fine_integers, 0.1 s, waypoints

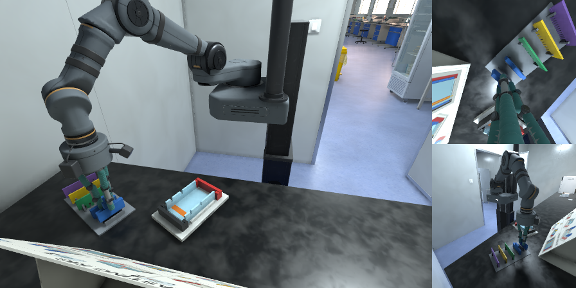R 358 508 67, 0 0 -100, 92 -40 0, 18. Base. Camera -61 855 505, 24 -83 -51, -97 -25 -4
35763,50841,6663,26237,17263,49,1776,0,0,0

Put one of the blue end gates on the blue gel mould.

35641,50684,9963,26255,17229,81,0,-68,-4,1
